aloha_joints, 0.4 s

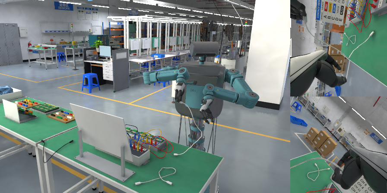R joints 94 25 -78 105 39 -93 78, 562 -72 380, 28 -1 -96, 96 -8 28, 0, tips 19 36 106, 18 57 107, 6 45 62. L joints 71 29 -73 117 23 -99 31, 503 125 264, 29 50 -82, -86 50 0, 15, tips 15 -26 125, 15 -67 125, 6 -44 75. Torso joints 380. Base. Camera 1932 188 832, -90 -32 -28, -33 94 1
[1.233, 0.498, -1.281, 2.046, 0.404, -1.731, 0.540, 0.15, 0.015, -0.026, 0.125, 0.015, -0.067, 0.125, 0.006, -0.044, 0.075, 1.632, 0.430, -1.362, 1.835, 0.682, -1.616, 1.367, 0.00, 0.019, 0.036, 0.106, 0.018, 0.057, 0.107, 0.006, 0.045, 0.062, 0.380, 0.000, 0.000, 0.000]

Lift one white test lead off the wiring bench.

[1.226, 0.498, -1.287, 2.041, 0.397, -1.722, 0.542, 0.15, 0.015, -0.026, 0.125, 0.015, -0.068, 0.125, 0.006, -0.044, 0.075, 1.759, 0.359, -1.306, 1.779, 0.742, -1.621, 1.277, 0.00, 0.020, 0.053, 0.096, 0.022, 0.042, 0.097, 0.006, 0.045, 0.062, 0.383, 0.000, 0.000, 0.000]
